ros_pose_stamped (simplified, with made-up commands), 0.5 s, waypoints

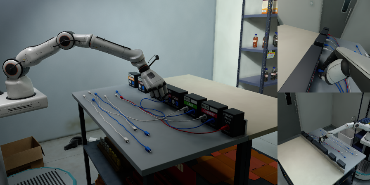R 710 -593 52, 38 -7 -92, -27 -96 -4, 0, tips 22 51 177, 23 81 178, 9 63 92, -14 60 82, -31 59 74. Base. Camera -208 -1604 492, 56 78 -28, 80 -60 -4
pose: {position: {x: 0.7100, y: -0.5927, z: 0.0518}, orientation: {x: 0.971, y: -0.139, z: 0.195, w: 0.008}}
gripper: {position: 0.0000}
thumb: {thumb_x: 0.0222, thumb_y: 0.0513, thumb_z: 0.1767}
index: {index_x: 0.0226, index_y: 0.0814, index_z: 0.1781}
middle: {middle_x: 0.0092, middle_y: 0.0630, middle_z: 0.0920}
ring: {ring_x: -0.0143, ring_y: 0.0599, ring_z: 0.0816}
little: {little_x: -0.0308, little_y: 0.0585, little_z: 0.0739}
base: {forward: 0.0000, left: 0.0000, turn_left: 0.000}

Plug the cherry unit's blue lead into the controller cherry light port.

pose: {position: {x: 0.7150, y: -0.5934, z: 0.0524}, orientation: {x: 0.971, y: -0.138, z: 0.196, w: 0.008}}
thumb: {thumb_x: 0.0224, thumb_y: 0.0580, thumb_z: 0.1747}
index: {index_x: 0.0237, index_y: 0.0739, index_z: 0.1760}
middle: {middle_x: 0.0092, middle_y: 0.0640, middle_z: 0.0919}
ring: {ring_x: -0.0146, ring_y: 0.0607, ring_z: 0.0808}
little: {little_x: -0.0302, little_y: 0.0585, little_z: 0.0736}
base: {forward: 0.0000, left: -0.0001, turn_left: 0.000}
